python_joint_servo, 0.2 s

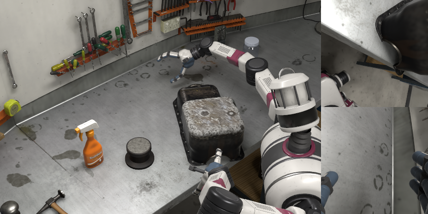R joints 100 79 81 37 -23 -58 -52, 604 -761 104, 86 20 -47, 52 -32 79, 107, tips 0 -64 145, 23 61 147, 0 61 147, -23 61 147. L joints 139 21 58 136 46 18 46, 386 -94 103, 15 -72 -67, -34 -68 65, 126, tips 0 90 135, 23 -90 136, 0 -90 136, -23 -90 136. Torso joints 165. Camera 427 1126 1434, 9 -77 -64, -100 -9 -2
right.servo_j([1.750, 1.379, 1.416, 0.641, -0.401, -1.004, -0.910])
right.gripper.move(0.107)
right.move_thumb(0.000, -0.064, 0.145)
right.move_index(0.023, 0.061, 0.147)
right.move_middle(0.000, 0.061, 0.147)
right.move_ring(-0.023, 0.061, 0.147)
left.servo_j([2.420, 0.361, 1.009, 2.375, 0.806, 0.314, 0.797])
left.gripper.move(0.126)
left.move_thumb(0.000, 0.090, 0.135)
left.move_index(0.023, -0.090, 0.136)
left.move_middle(0.000, -0.090, 0.136)
left.move_ring(-0.023, -0.090, 0.136)
torso.move(0.165)

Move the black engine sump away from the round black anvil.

right.servo_j([1.573, 1.387, 1.459, 0.536, -0.079, -1.165, -1.180])
right.gripper.move(0.099)
right.move_thumb(0.000, -0.060, 0.145)
right.move_index(0.023, 0.056, 0.147)
right.move_middle(0.000, 0.056, 0.147)
right.move_ring(-0.023, 0.056, 0.147)
left.servo_j([2.044, 0.357, 1.224, 2.427, 0.402, 0.683, 1.165])
left.move_thumb(0.000, 0.088, 0.137)
left.move_index(0.023, -0.088, 0.138)
left.move_middle(0.000, -0.088, 0.138)
left.move_ring(-0.023, -0.088, 0.138)
